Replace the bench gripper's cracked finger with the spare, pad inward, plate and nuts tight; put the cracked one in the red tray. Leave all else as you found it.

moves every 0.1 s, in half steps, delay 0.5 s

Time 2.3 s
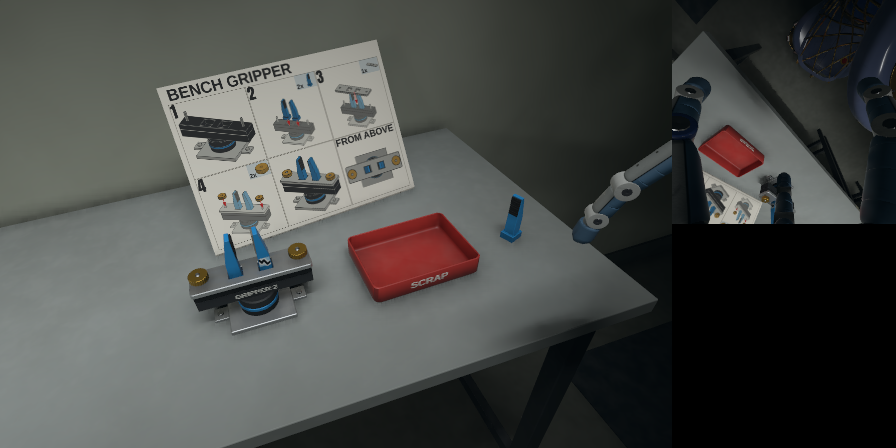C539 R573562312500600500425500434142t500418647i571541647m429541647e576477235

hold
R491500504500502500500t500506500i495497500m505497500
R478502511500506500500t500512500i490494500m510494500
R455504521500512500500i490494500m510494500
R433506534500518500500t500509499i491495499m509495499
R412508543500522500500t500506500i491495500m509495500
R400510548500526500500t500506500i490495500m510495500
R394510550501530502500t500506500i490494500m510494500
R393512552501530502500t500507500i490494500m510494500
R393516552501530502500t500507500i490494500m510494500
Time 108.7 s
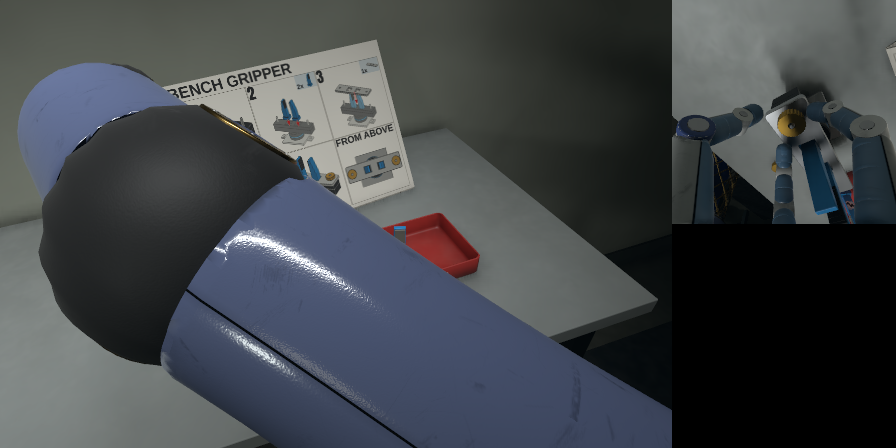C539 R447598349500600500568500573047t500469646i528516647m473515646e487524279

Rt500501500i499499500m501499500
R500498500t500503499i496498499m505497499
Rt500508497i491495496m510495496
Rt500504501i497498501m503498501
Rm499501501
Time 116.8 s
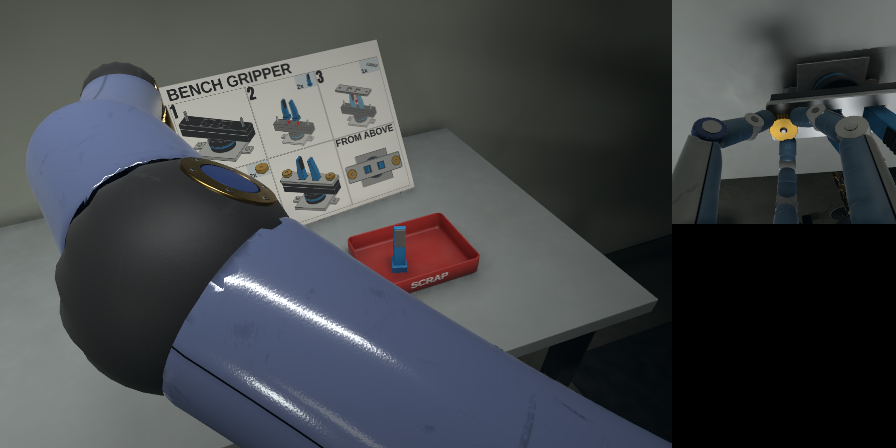C539 R446598351501600500595499468022t500481645i517505644m486513645e485530279

R500500500500470500500t500498500i501502500m498501500
R501500498500456500500t500497500i502502500m497501500
R500498500500468500500t500499500i502501500m498501500
hold
R500500500500498500500t500499500i501503500m497500500
Rt500497501i501504501m496499501
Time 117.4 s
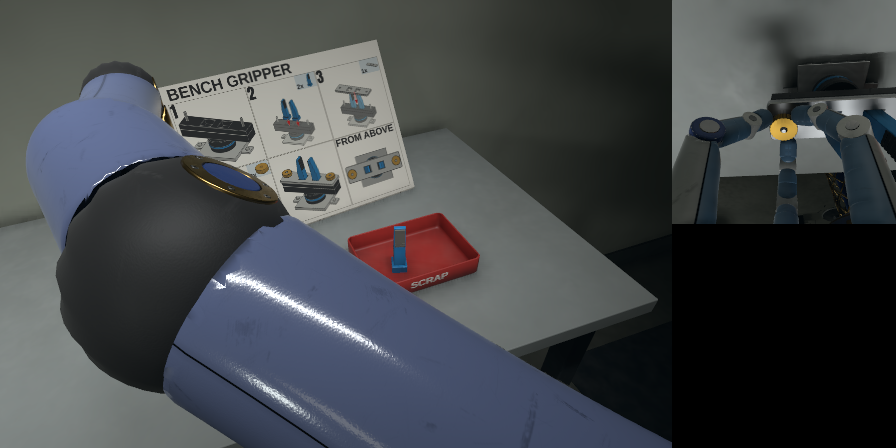C539 R446598351501600500597499477027t500478645i520506645m484514646e485529279

Ri501505501m496499501
R500498500500496500500t500497501i502504502m496499501
R502484501500478500500i502503501
R504466499500454500500
R511456497500426500500t500499500
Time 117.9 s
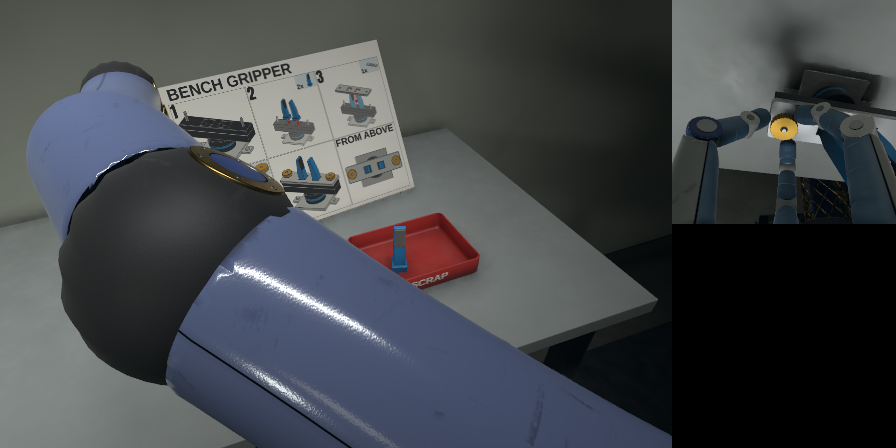C539 R446598351501600500600499495032t500476645i522509645m481515646e485529280

R519454493500408500500m499500500e513462489
R530460489500398500500e513456481
R539468487500396500500e518450478
R545476485498396499500e524446479
R548484484498396499500e529446483
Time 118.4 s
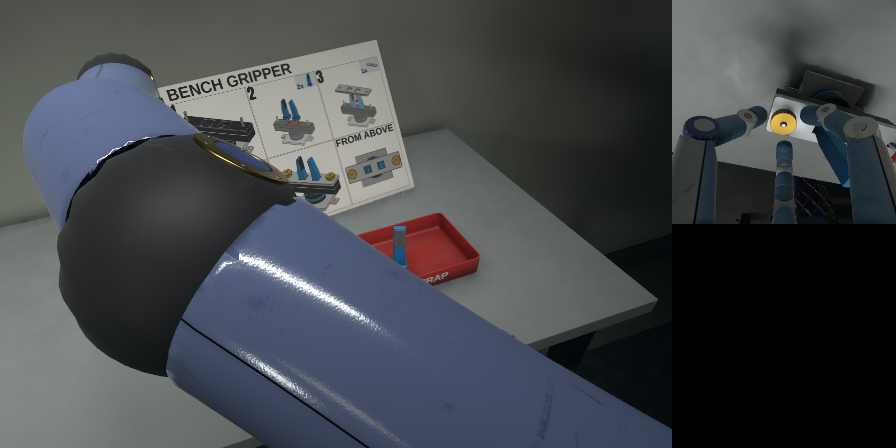C539 R447593351501600500598499519039t500473646i524514647m477514647e487524279

R550494482501396498500e531448485
R550502482501396498500e533454486
R550508484501396498500e534458490
R550512484499396498500e535460495
R548516484499396498500e535464499
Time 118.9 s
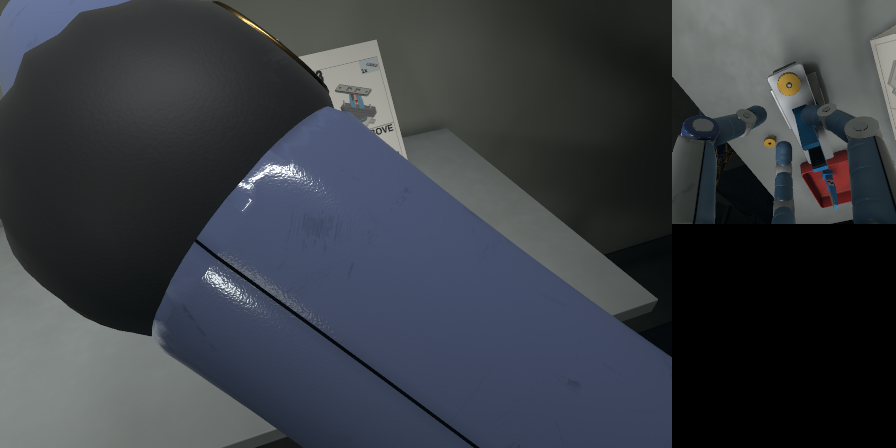C539 R456585347499600500544500590040t500472646i524514647m476514647e493511274

R546518483500396500500e537468502
R545520485500396500500
R545524485501396498500
R539530486499396498500
R535534486498396499500
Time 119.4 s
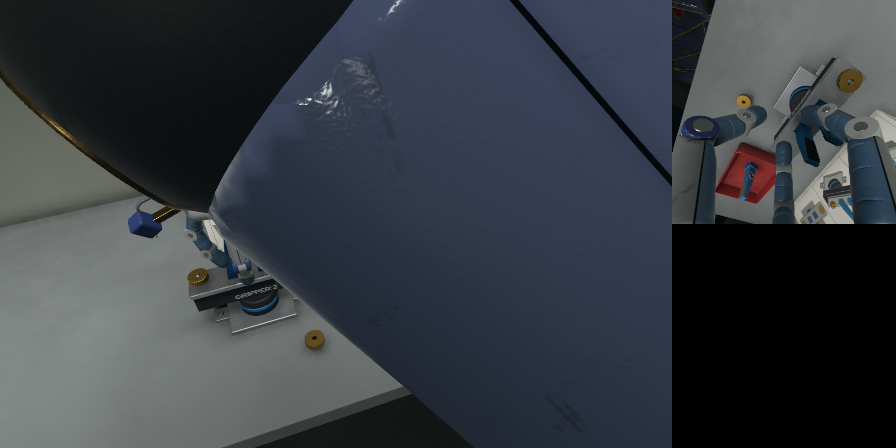C539 R469587343500600500451499587040t500472646i524514647m476514647e502499271

R532540490500396500500
R527544493500398500500
R518548494500398500500e510506523
R511550497500408500500
R507548496500442500500
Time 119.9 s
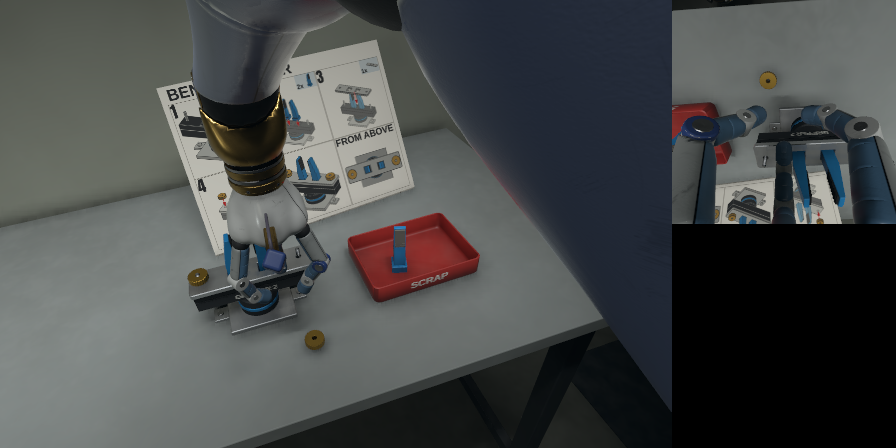C539 R480594338500600500400500510040t500472646i524514647m476514647e512493274

R502540499
R500524500
hold
hold
hold
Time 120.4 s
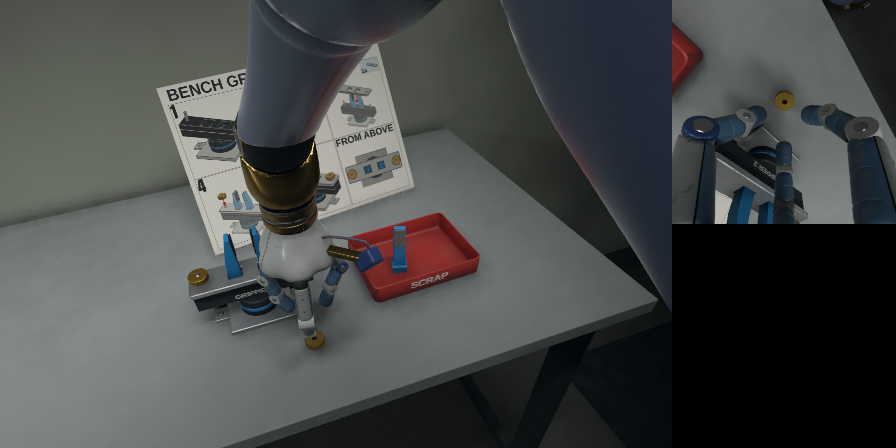C539 R486607337500600499429499429040t500472646i524514647m476514647e515494280

R499516498
R499532498
R499536498
R501528498
R501516498
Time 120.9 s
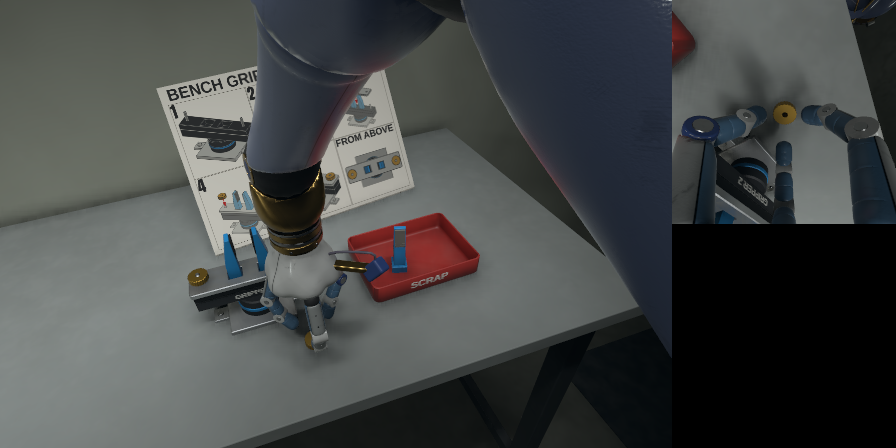C539 R486611337500600499432499427040t500472646i524514647m476514647e514496282

R500506500
hold
Rt500502500i498499500m503499500
Rt500508500i493496500m508496500
Rt500512500i490494500m511494500
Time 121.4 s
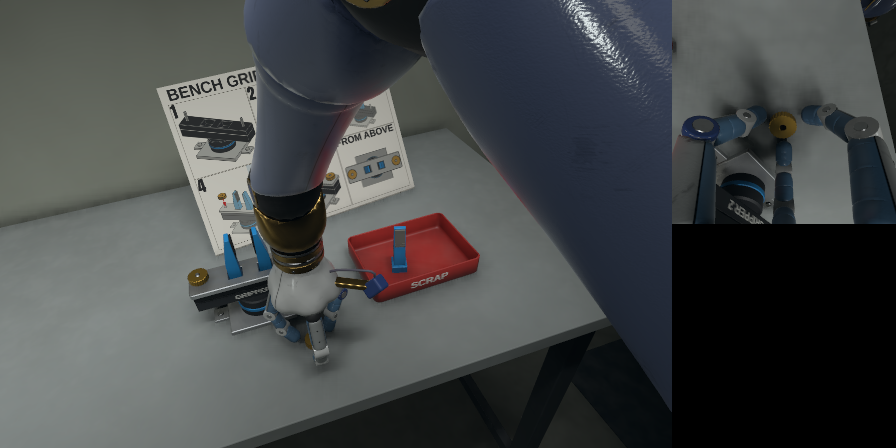C539 R486618336500600499432499427040t500472646i524514647m476514647e512499284

Rt500504500i497498499m503498499
Rt500505498i493496497m507496497
Rt500508495i488493493m512492493
Rt500514493i482490490m518489490
Ri483491491
Ri484491492
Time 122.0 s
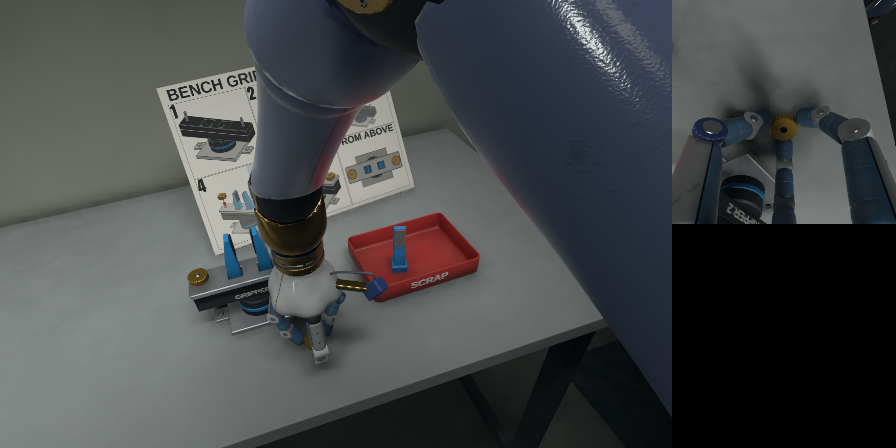C539 R485618336500600500432499427025t500480647i518510647m483510647e512499284

Rt500512495
hold
hold
R500486500
R500470500
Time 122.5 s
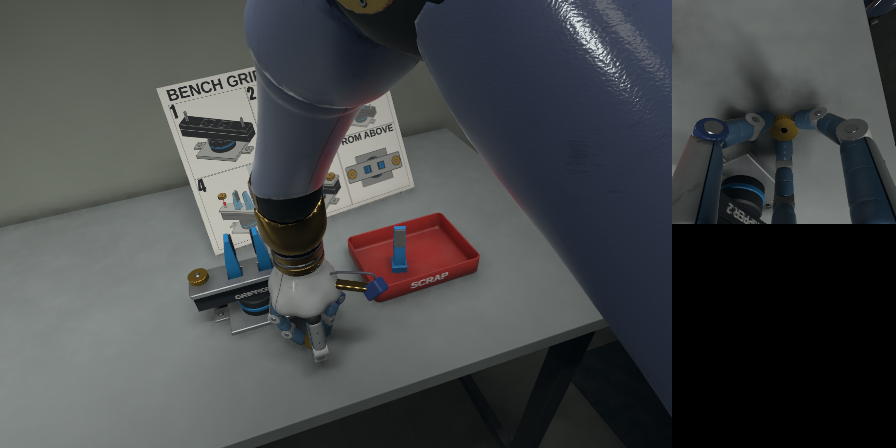C539 R485618336500600499432499427022t500481645i516509645m484509646e512499284

R500446500
R499422504
R498404516
R494396531
R487406557e503500503
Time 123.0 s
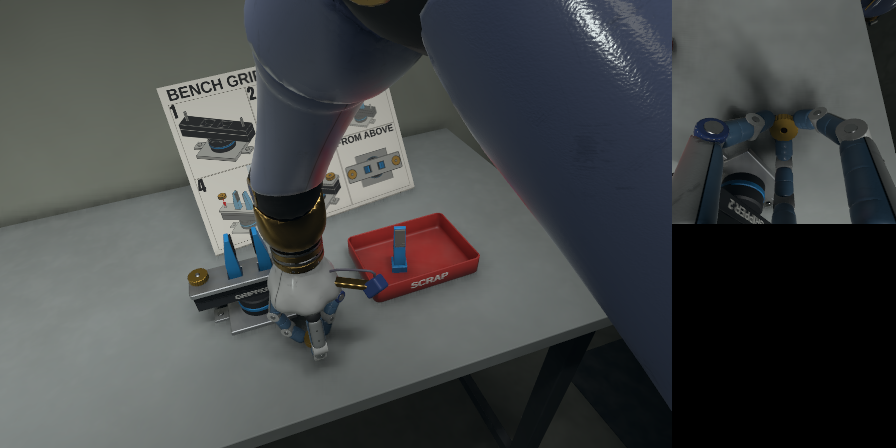C539 R485616336500600500432499427022t500481646i516509646m484509646e513498283

R483422578
R482448582
R486470577
R488504559
R491534541
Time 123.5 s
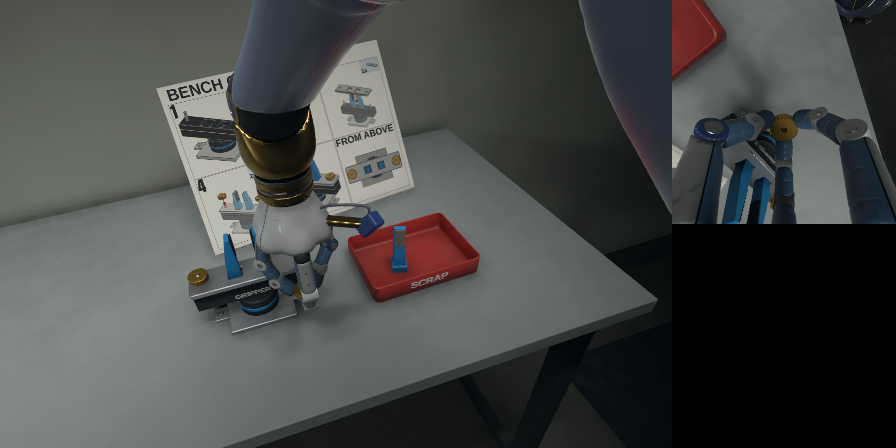C539 R484591343499600500432499427022t500481646i516509646m484509646e518492279

R494544521
R498540508502500501500
R500522500
hold
R501500498
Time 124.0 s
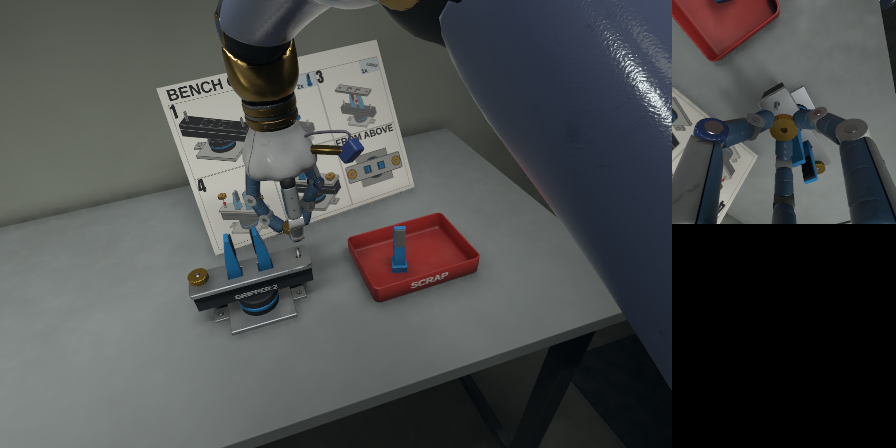C539 R481587360500600499432499427022t500481646i516509646m484509646e514502290

hold
hold
hold
R502500501
R502504501
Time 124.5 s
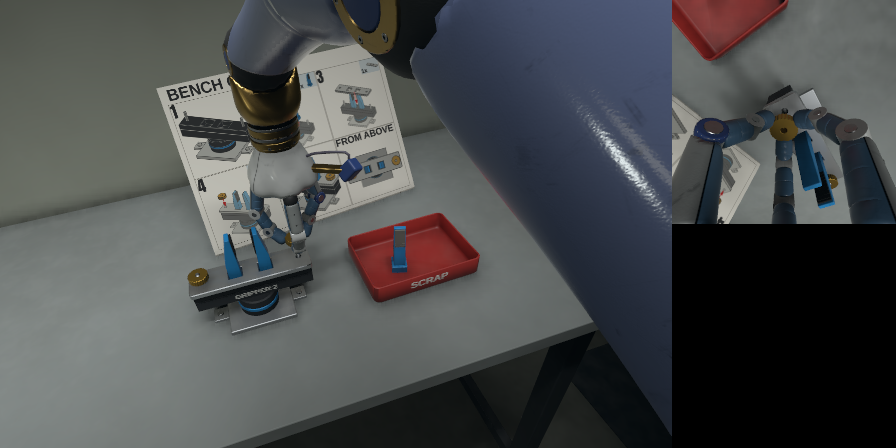C539 R481593361500600500432500427022t500481646i516509646m484509646e514503292

R500508500
R500508500
R500508500
R500510500
R500510500t500513494i485491492m515490491
R500510500
R500510500
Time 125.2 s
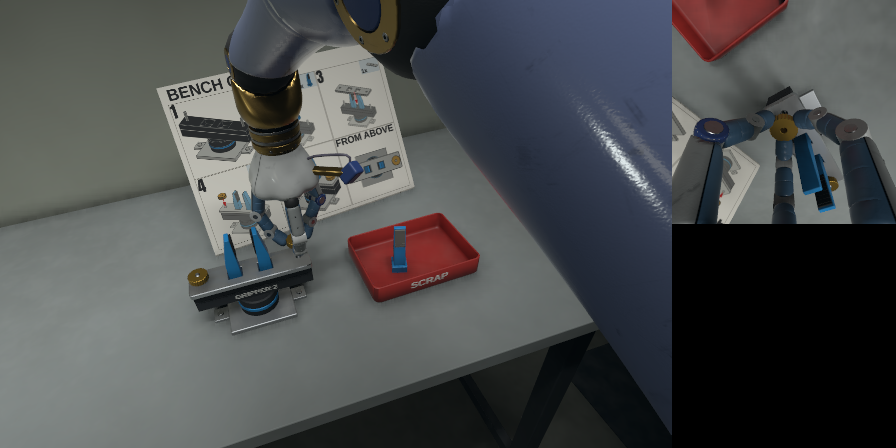C539 R481594361500600500432500427022t500481646i516509646m484509646e513504292

R500510500
R500510500
hold
hold
R500500500
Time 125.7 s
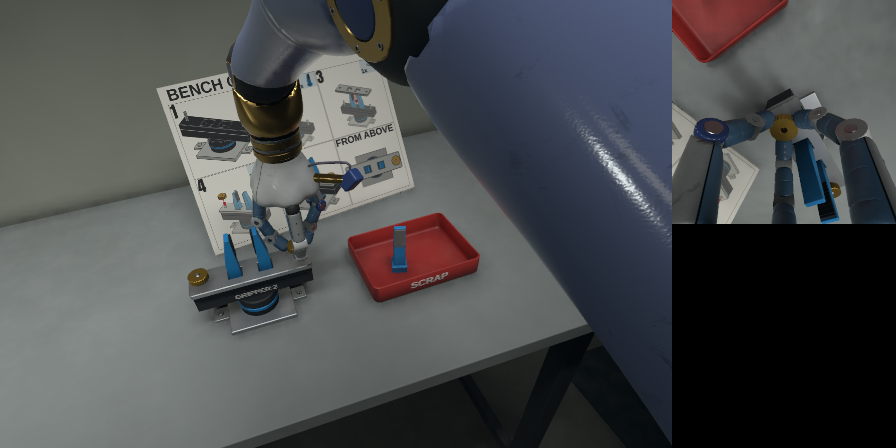C539 R481597361500600500432500427022t500481646i517509646m484509646e513505293

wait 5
R501500498500542500500
R501500498500584500500t500512494m515491492
R501500498500602500500
R502500499500604500500i485493493m514491493
R502500499500606500500
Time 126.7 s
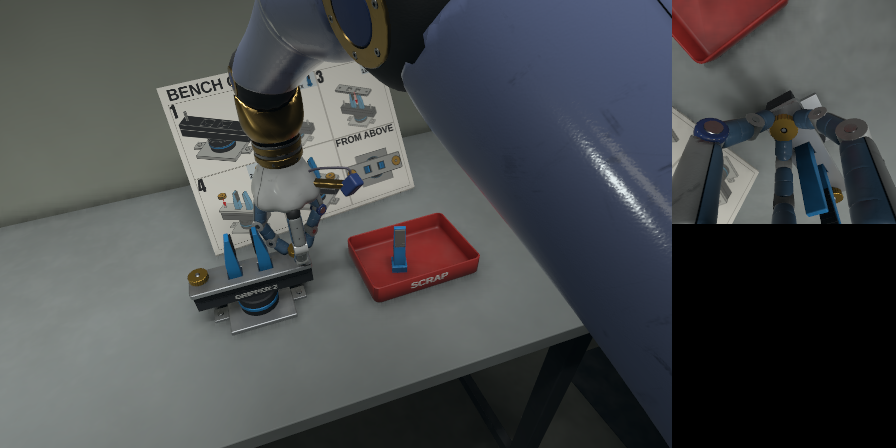C539 R481598361500600500432500427022t500481646i517509646m484509646e513505293

R500500500500596500500t500509496i489494495m511493494e476510488
R500500500500560500500t500503499i496497498m504497498
R500500500500512500500t500499500i501499500m500500499
R501500498500458500500t500499500i501500500m499500500
R500500500500418500500t500498500i502501500m499501500
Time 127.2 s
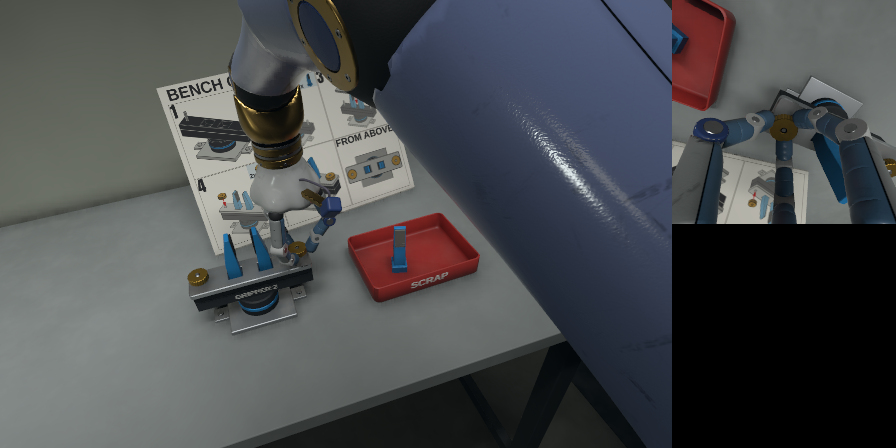C539 R481598361500600500400500496022t500481645i516509646m484510646e508506290

R500500500500402500500t500498500m499501500
R500500500500398500500t500494500i506503500m495504500
R500500500500396500500t500491500i508505500m492505500e516496510
R499498502500404500500
R496498507500440500500
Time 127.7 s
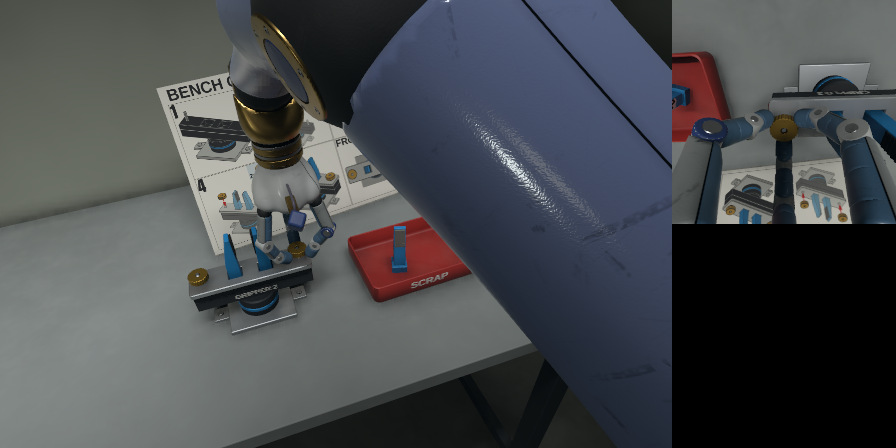C539 R481598361500600500401500511026t500479646i518510646m481510646e508506290

R494498515500478500500
R483500518
R476500521
R475500522t500500501
R481500526
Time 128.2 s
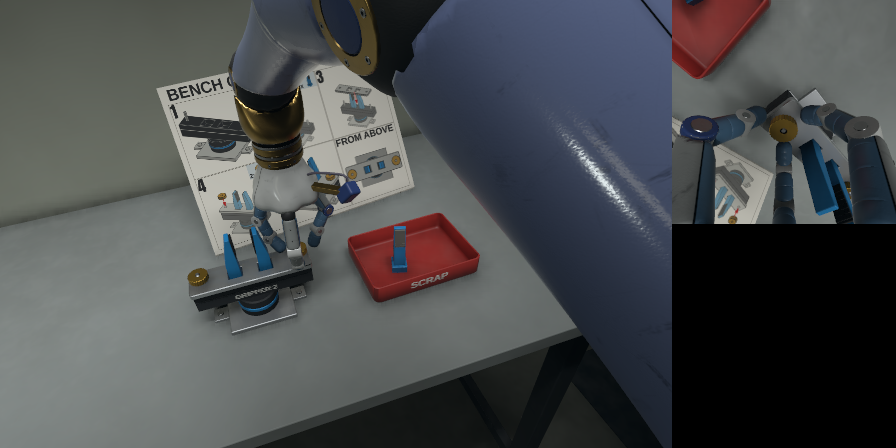C539 R480598361500600500429500429043t500470646i526514646m474515646e513505293

R488500528i494497499
R498500531i492494499
R511500528i492491499
R521500524i493491498
R528502512
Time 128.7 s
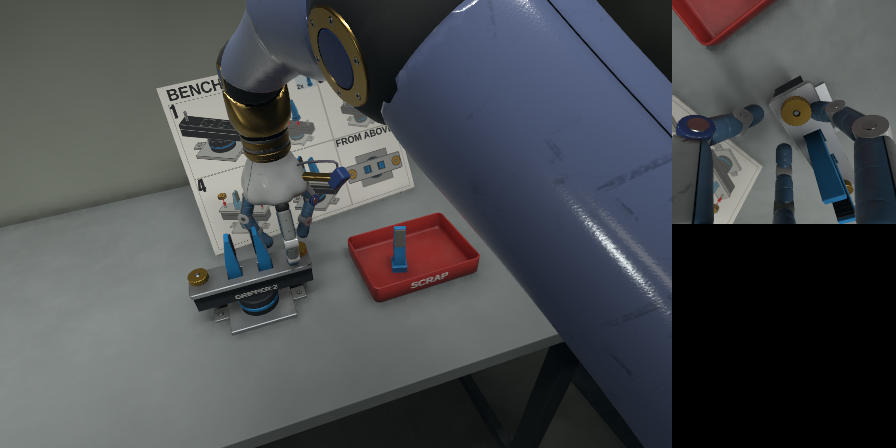C539 R476598366500600499432500426050t500469646i532519647m473515646e510512297

R529502499i502495500
R526502488i506496502
R522502479i510498503
R514502473i514500504
R504504468i516504504
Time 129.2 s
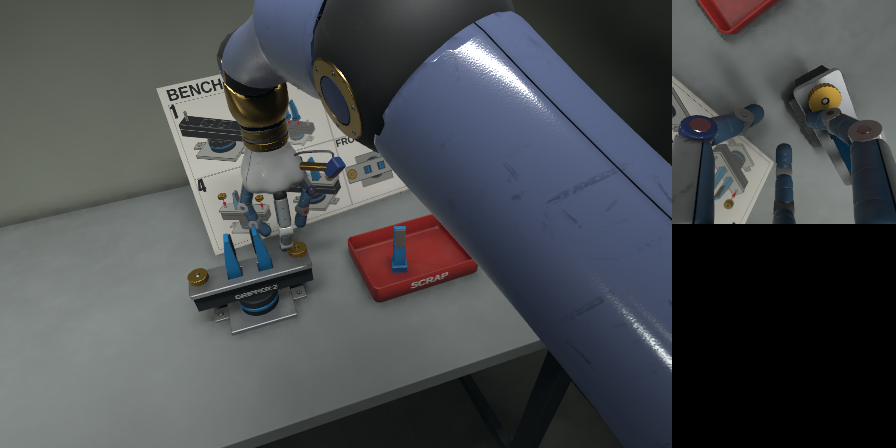C539 R477598372500600500432499427042t500469647i519517645m473515646e512516301

R489504470i516508505
R479502476i513508503
R474500487i508508502
R474500497i502506501
R477500510i498504500
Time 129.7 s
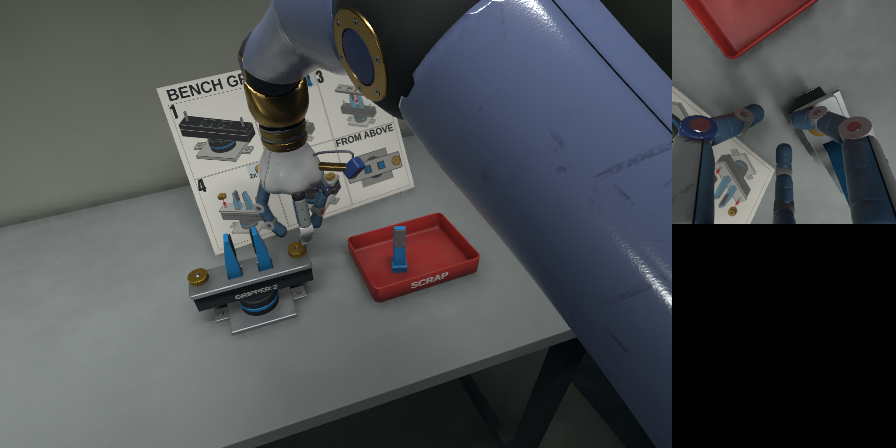C539 R482598369500600500432500427039t500469647i520505644m473515646e514509298

R480500520i495503500
R489500526i492501499
R498500531i488499498
R511500530i486495497
R521500524i486491497
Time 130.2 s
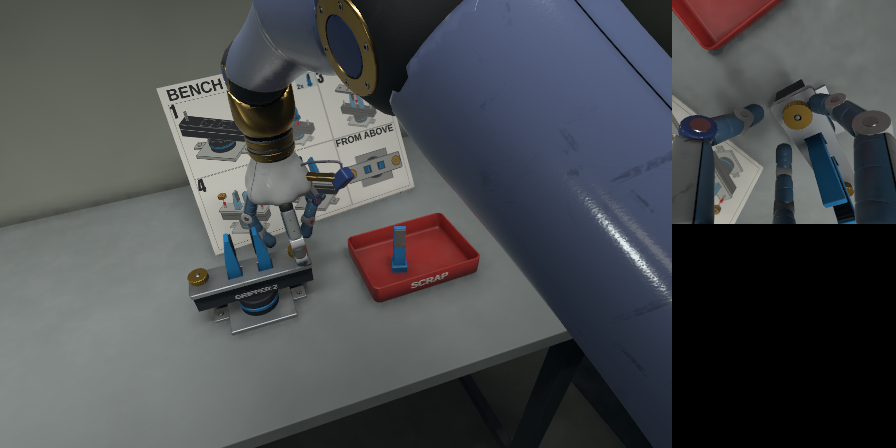C539 R477598365500600500432500426052t500469647i538515648m473515646e511510297

R527500514i490488497
R531500502i497489499
R530502489i503491500
R526502480i507494502
R515502473i511499504
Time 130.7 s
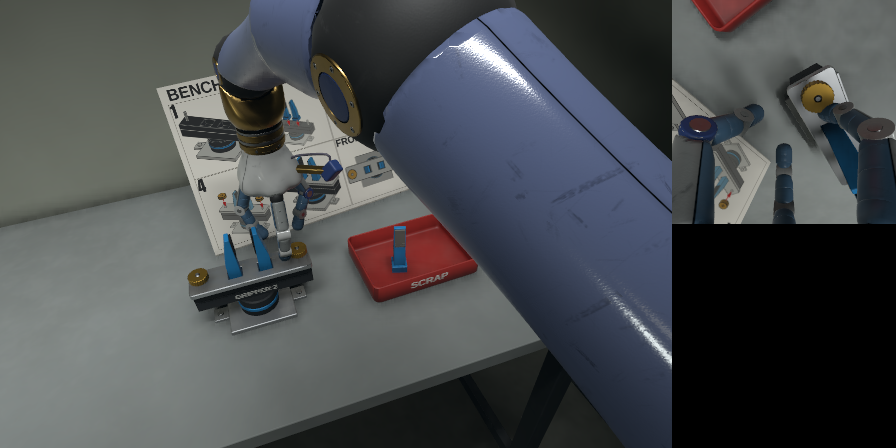C539 R475598372500600500432500427050t500469647i527525647m473515646e511516301

R504502470i514502505e494478476
R491504471i515507506
R480504474i516510506
R475504485i512516505
R470502496i506516503
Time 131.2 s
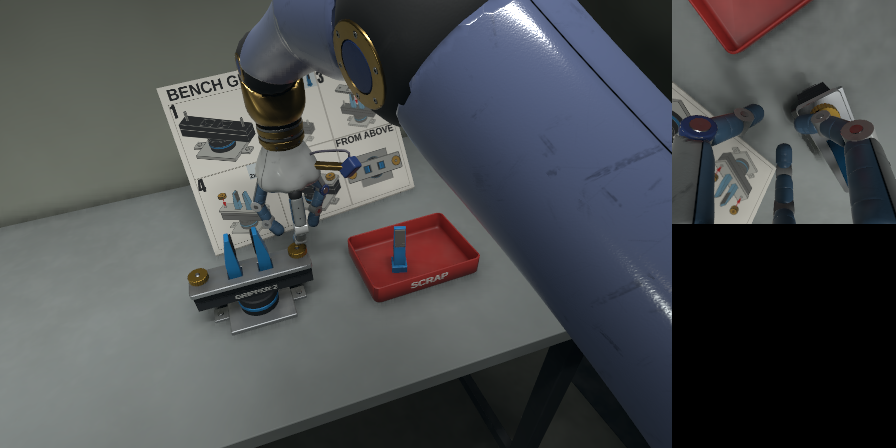C539 R481598370499600500432500427037t500469647i515509642m473515646e514510299

R475500510i499513501
R482500520i497505500
R491500525i494501499
R499500529i493498499
R510500525i491494498
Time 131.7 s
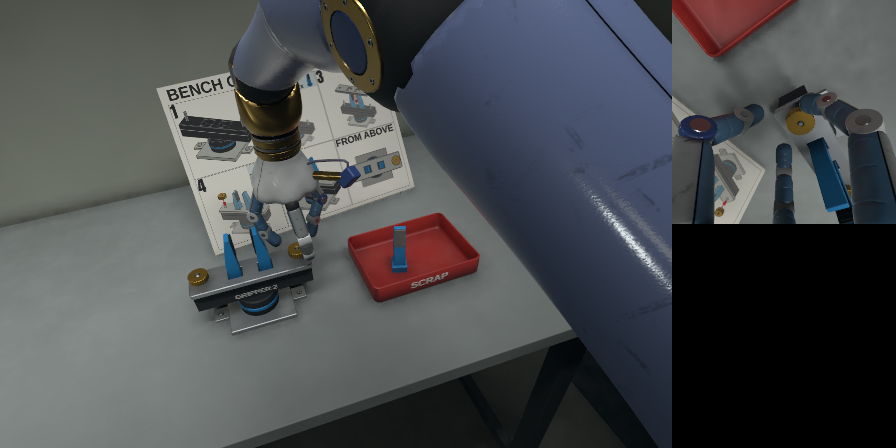C539 R478598365500600500432500426051t500469647i537512648m473515646e511510296

R519500524i490492498
R527500514i491489497
R531500502i495488498
R530500489i500487499
R526502480i506490501
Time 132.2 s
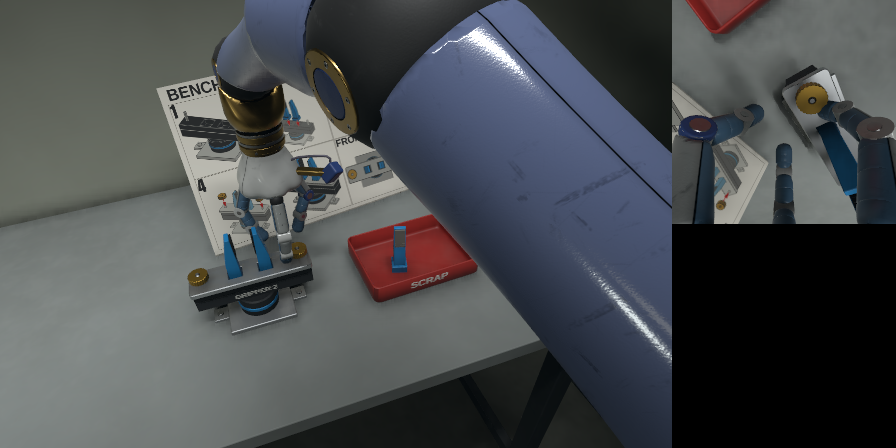C539 R475598370500600500432500427054t500469647i533527648m473515646e510516300

R515502473i511495503
R504502468i514498504
R494502461i517503506
R487502461i517507506
R489502472i514513506
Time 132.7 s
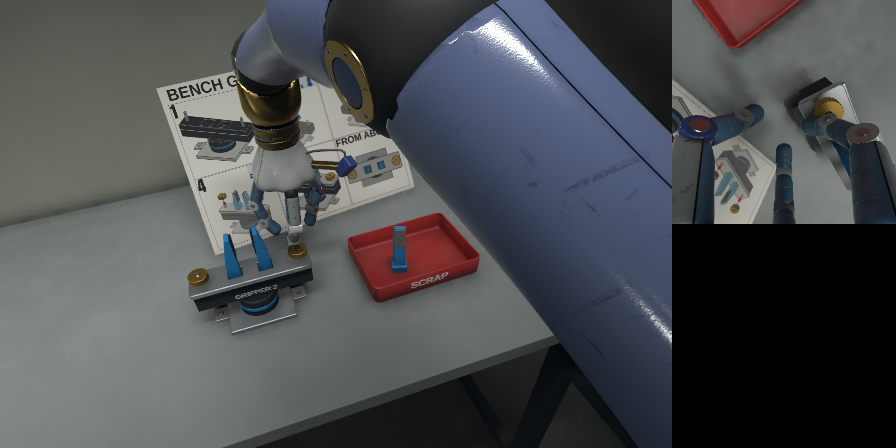C539 R480598371499600500432500427039t500469647i514515642m473515646e513512299

Ri505510502
Ri496505500
R500500500i493502499
hold
hold
